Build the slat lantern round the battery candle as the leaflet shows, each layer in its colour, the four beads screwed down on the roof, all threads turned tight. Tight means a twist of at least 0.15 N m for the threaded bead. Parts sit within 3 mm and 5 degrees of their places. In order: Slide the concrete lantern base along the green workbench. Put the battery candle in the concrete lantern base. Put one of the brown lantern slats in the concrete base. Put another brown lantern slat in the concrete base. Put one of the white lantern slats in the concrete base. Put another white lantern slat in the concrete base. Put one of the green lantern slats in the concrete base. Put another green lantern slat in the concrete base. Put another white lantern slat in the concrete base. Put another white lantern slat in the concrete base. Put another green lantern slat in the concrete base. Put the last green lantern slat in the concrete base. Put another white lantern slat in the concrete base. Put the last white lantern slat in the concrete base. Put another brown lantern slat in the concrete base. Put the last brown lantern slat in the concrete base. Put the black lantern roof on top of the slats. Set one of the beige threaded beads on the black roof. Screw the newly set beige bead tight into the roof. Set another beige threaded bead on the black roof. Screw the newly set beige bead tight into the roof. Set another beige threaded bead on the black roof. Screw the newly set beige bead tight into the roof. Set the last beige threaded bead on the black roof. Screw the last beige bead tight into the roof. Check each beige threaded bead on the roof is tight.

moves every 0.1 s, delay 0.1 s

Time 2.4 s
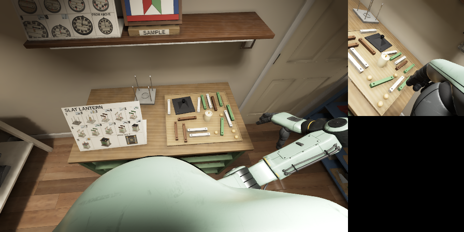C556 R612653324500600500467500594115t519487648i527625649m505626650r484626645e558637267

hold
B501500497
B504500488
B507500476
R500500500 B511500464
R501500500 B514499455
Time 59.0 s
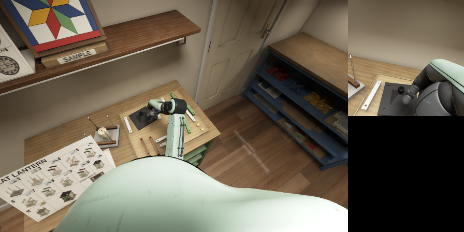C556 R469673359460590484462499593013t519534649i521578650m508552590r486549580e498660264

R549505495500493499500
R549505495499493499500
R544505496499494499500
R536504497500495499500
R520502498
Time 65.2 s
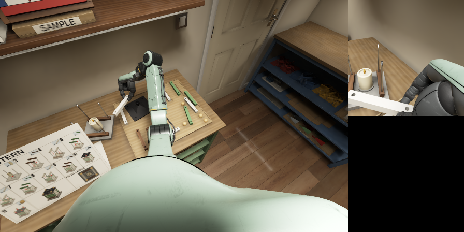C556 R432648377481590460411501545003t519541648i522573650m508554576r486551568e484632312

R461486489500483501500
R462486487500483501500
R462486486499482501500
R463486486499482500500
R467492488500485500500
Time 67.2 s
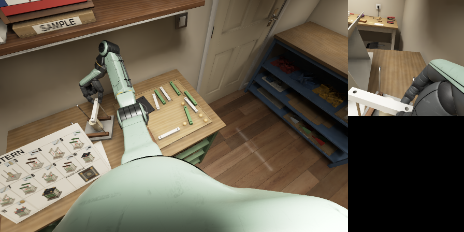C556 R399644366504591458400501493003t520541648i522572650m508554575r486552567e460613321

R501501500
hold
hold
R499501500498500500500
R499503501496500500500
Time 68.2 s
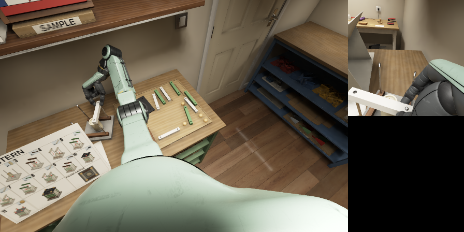C556 R399648366504589454400500493003t520541648i522572650m508554575r486552567e460612321

R500516500
R500533500501500500500
R500540499
R500541500502500499500
R500540500
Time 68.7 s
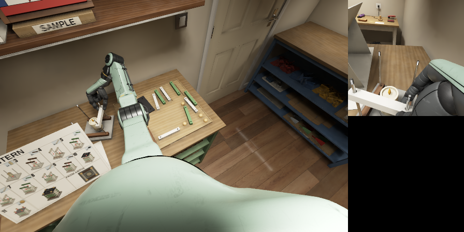C556 R399662366504589455400501492003t520541648i522572650m508554575r486552567e461614320

R500537499
R500528500
R500518500501500500500
R500508500
hold
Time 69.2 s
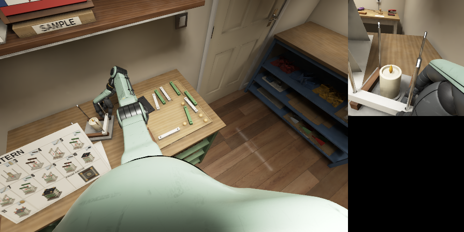C556 R399678366505590456400502492003t520541648i522572650m508554575r486552567e460612321

hold
hold
hold
Rt501508498i501493498
Rt499500500i500499500
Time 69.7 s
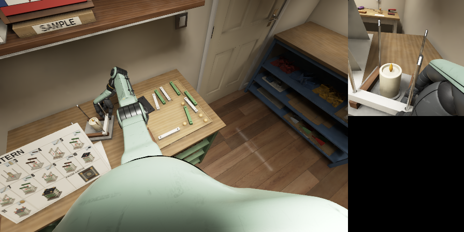C556 R399678366505590456400502492004t520541648i522572650m508554575r486552567e460613321

Rt500499500i500501500
hold
Rt501500500i500501500
Rt501499500i500501500
Rt500496500i499504500
hold
Ri499502500m500499503r500498504
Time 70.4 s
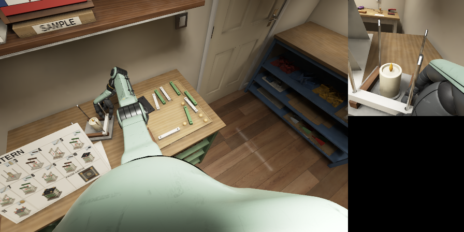C556 R399678366505590456400502492011t520536649i521577650m508554575r486552567e460613321

Rm500499507r500497507
R500492502t499499500m500499505r500497508
R499478504m500500509r500499507
R499464505r500500505
R500455504m500500506r500500503
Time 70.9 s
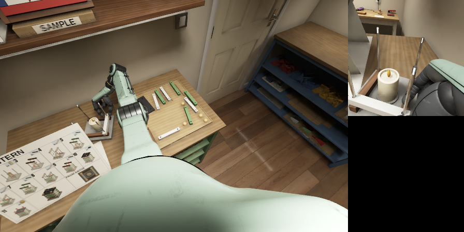C556 R398671367505590456400502492012t520534649i521578650m508552585r486548577e460613321

R500450503r500500502
R499448502m500500502
R503449502499501500500
R508453503499504500500
R518466503499509500500
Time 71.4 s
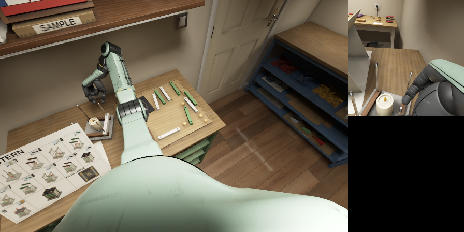C556 R399644369504590457400501494012t519534649i521578650m508552590r486548580e460610322

R528484503499514500500
R534496503499518500500
R535500503499519500500
R534501503499518500500
R534502503500518500500
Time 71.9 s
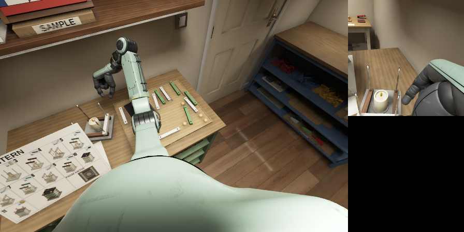C556 R417637371489590458404501528012t519534649i521578650m508552590r486548580e474625317

R534501503500518500500
R534501503499518500500
R534501503499518500500
R534501502500518500500
R534500502500518499500
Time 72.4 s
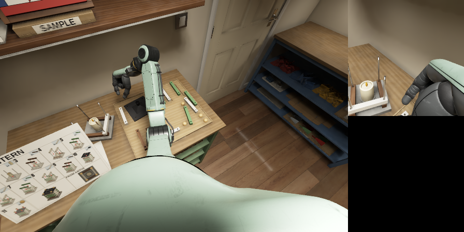C556 R433637373475590464418500557012t519534649i521578650m508552590r486548580e484634310

R534500502500518499500
R533500502500518500500
R533501503500518500500
R534501503500518499500
R533500502499518499500
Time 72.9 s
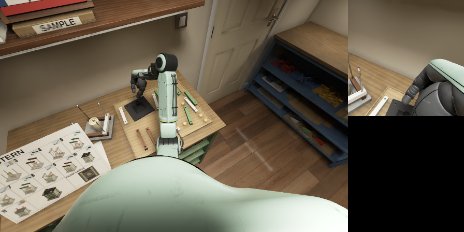C556 R452637375464590476444500583012t519534649i521578650m508552590r486548580e494642302

R533500502500518500500
R533500502500518500500
R533501502500518499500
R533500502500518499500
R532500502500518500500
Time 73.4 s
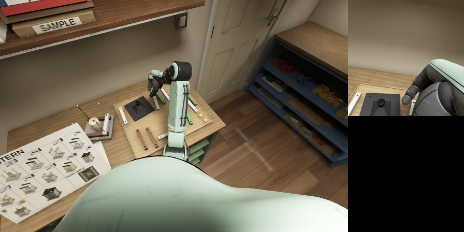C556 R471637377458590490477500597012t519534649i521578650m508552590r486548580e500647294

R532500502500518500500
R532501502500518499500
R532501502500518499500
R532500502500518499500
R532500502500519499500
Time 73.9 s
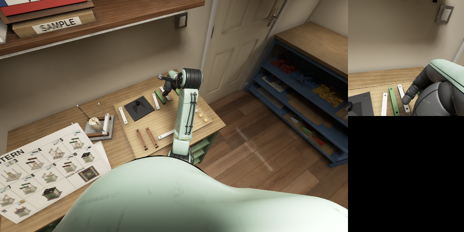C556 R491637379457590507516500599012t519534649i521578650m508552590r486548580e504651287

R532500502500519499500
R531500502500518499500
R531501503500518499500
R532501503500519499500
R532500502500519500500
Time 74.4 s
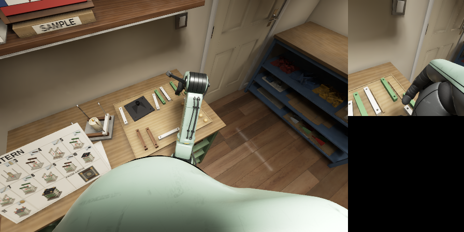C556 R508637381462590520547500588012t519534649i521578650m508552590r486548580e506652285

R531500502500518500500
R531501503500518499500
R531500503499519499500
R530500503499518499500
R530501503500518499500
